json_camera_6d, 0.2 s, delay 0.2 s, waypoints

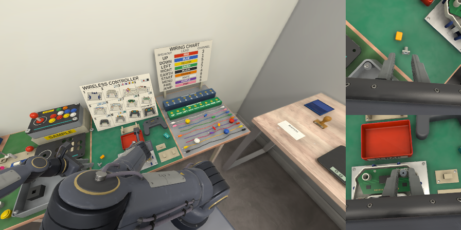R -174 174 713, -22 14 97, 93 -28 25, 19. L -424 240 651, 25 25 93, 87 37 -33, 30. Base. Camera 1528, 0 -66 -75
{"right": {"position": [-0.174, 0.174, 0.713], "rotation": [-0.307, -0.950, 0.066, 0.927, -0.282, 0.248], "gripper": 0.019}, "left": {"position": [-0.424, 0.240, 0.651], "rotation": [0.429, -0.895, 0.124, 0.868, 0.370, -0.333], "gripper": 0.030}, "base": [0.000, 0.000, 0.000]}

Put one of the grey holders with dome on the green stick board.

{"right": {"position": [-0.174, 0.180, 0.720], "rotation": [-0.312, -0.948, 0.059, 0.924, -0.288, 0.251], "gripper": 0.013}, "left": {"position": [-0.423, 0.240, 0.651], "rotation": [0.429, -0.895, 0.124, 0.868, 0.370, -0.333], "gripper": 0.030}, "base": [0.001, 0.000, 0.000]}
